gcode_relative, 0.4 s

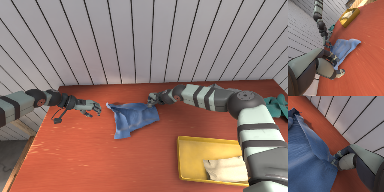R 606 -62 876, -6 23 -97, 97 25 0, 0, tips 12 38 103, 19 43 106, 3 38 106, -11 38 102. L 518 226 936, 4 -20 -98, -15 97 -21, 27, tips 13 -20 105, 18 -59 105, 4 -59 105, -11 -59 102. Base. Head -3 50. Camera 133 -3 1530, 64 -3 -77, -5 -100 0

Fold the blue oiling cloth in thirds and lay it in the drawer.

T2 G91 G1 X32.3 Y6.2 Z-9.9 A-3.0 B-3.0 C0.1 S34.5
T2 M100 (thumb) 0.0 4.1 0.0
T2 M100 (index) 0.2 -4.0 0.2
T2 M100 (middle) 0.0 -4.1 0.0
T2 M100 (ring) 0.0 -3.8 0.0
